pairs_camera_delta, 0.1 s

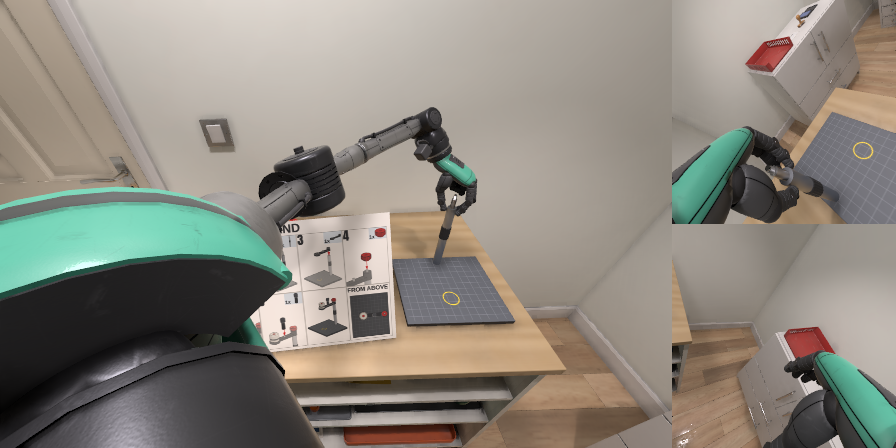R 478 205 37, 4 79 61, 78 -40 47, 96, tips 15 -12 123, 21 106 124, 4 106 125, -13 107 122, -28 104 102. L 293 -42 646, 3 79 61, -92 -22 33, 18, tips 16 -32 124, 24 -67 126, 5 -63 126, -10 -42 56, -22 -42 51. Base. Head 52 36. Camera 592, -4 -79 -61

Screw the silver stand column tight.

R: position x=-1 y=-1 z=+0 rotation rx=+0.0 ry=+0.0 rz=-0.1 | L: position x=-1 y=+1 z=-1 rotation rx=-0.8 ry=-15.8 rz=-12.2 grip=+3 thumb thumb_x=+0 thumb_y=+1 thumb_z=+0 index index_x=+0 index_y=+0 index_z=+0 middle middle_x=+0 middle_y=-2 middle_z=+0 ring ring_x=+0 ring_y=+0 ring_z=+0 little little_x=+0 little_y=+0 little_z=+0 | base forward=+0 left=+0 turn_left=+0.0
